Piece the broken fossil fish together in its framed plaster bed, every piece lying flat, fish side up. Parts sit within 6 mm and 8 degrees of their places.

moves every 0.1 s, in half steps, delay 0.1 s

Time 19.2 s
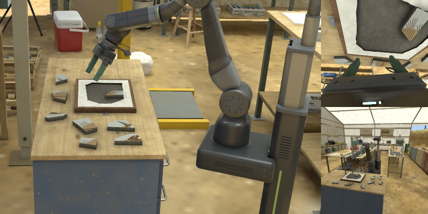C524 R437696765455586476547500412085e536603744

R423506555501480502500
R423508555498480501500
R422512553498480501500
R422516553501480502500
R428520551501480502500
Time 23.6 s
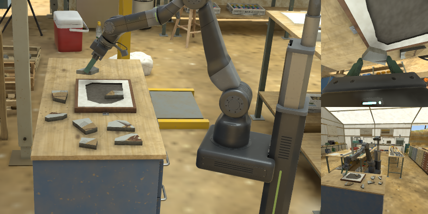C524 R439695780448585509482500402068e543599739

R552500490500538500500
R554502489500540500500
R554506489500540500500
R554508489500540500500
R552508490500538500500
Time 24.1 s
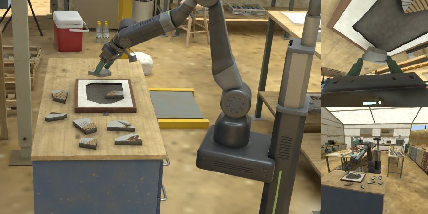C524 R453697777456585527448500414068e552596734

R550510491500536500500
R541516490501530502500
R529522492500520500500
R516514496498510501500
R506504500
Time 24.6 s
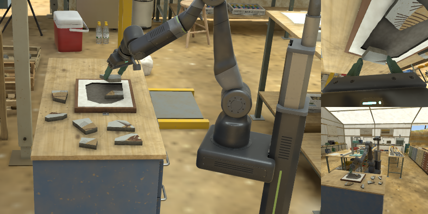C524 R463701775464585538428500431068e554595732

hold
hold
R501502502
R501508504502502499500
R503516501
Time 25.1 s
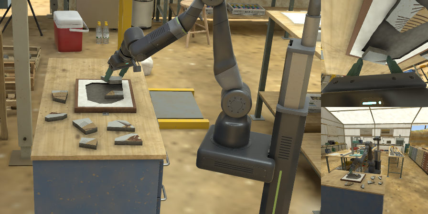C524 R463702775465585538427500432068e553595732

R504520499500500500500
R504520500
R503518503500500500510
R501510504500500500506
hold
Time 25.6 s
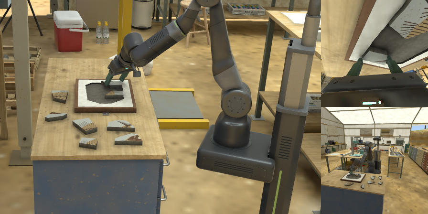C524 R464707776465585538427501432078e549596733

hold
hold
hold
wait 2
R502478499
R502460495500500500509
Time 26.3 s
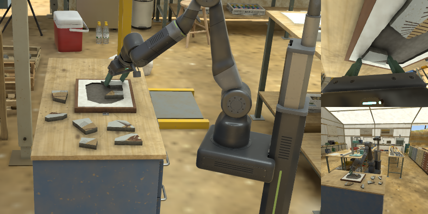C524 R464707776465585538427501432074e551596733

R497458477500492500500
R491468456500482500517
R484478429499474498500
R478482408497466499526
R476486398498462501500
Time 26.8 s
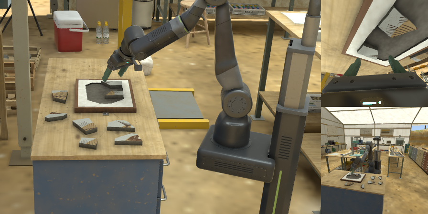C524 R461698764460586532438501422100e557594729

R478490397500460500508
R478494399499460498500
R478496399497460499500
R478498399497462499500
R478498397499462498500
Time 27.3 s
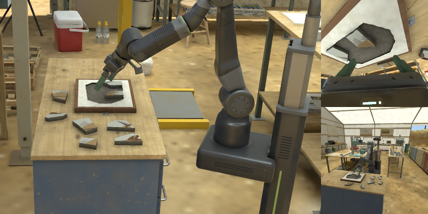C524 R454696736452586515471500404108e558594724

R480502396499460498500
R480504398497460499500
R481506400497462499500
R481508400499462498500
R480512398499460498500
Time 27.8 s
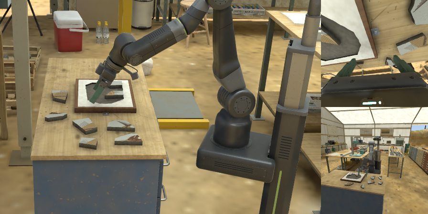C524 R448697707451587497507500400108e553596717

R482514397499460498500
R484516401499462498500
R484518407500464500500
R488522427498472501500
R492524449497480499500
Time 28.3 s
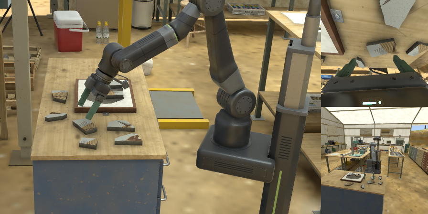C524 R443702680456588481541501409108e544601709

R497516477
R500506496500496500500
R503498501
hold
hold
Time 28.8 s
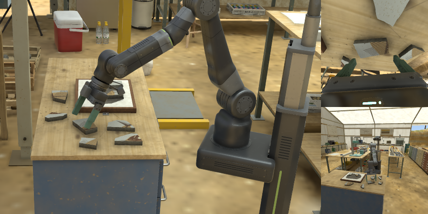C524 R442705676458588477548500412108e542602707

hold
R501496504
hold
hold
R503498503
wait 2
R503508501
R503516501499502503500
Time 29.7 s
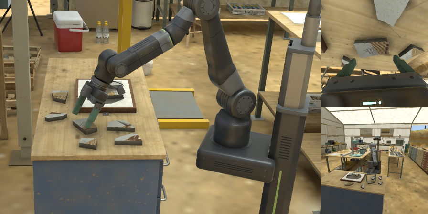C524 R442705676458588477548500412108e542602707

R503520501
R503516501500500500500
R501512502
R501508502500500500474
R503504501
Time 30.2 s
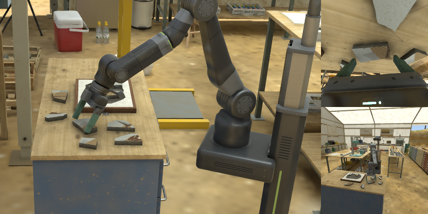C524 R442710676457588477547500412108e540603706

R503502501
hold
hold
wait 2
R503480501
R503462503
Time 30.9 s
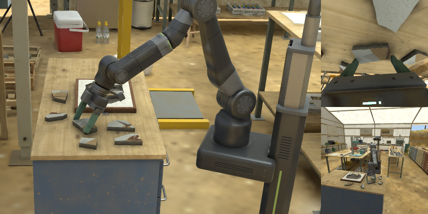C524 R442709676457588477547500412094e540603706

R504458516500508500500
R505466528500518500500
R509474544500526500500
R511476554500534500500
R511480560501536497500
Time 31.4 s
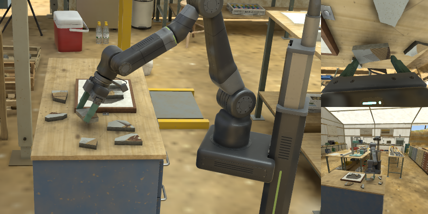C524 R444701685454588486530500404094e546599710

R511482560501538497500
R514484561500538500500
R514484561500538500500
R514486561501538497500
R513488559501538497500
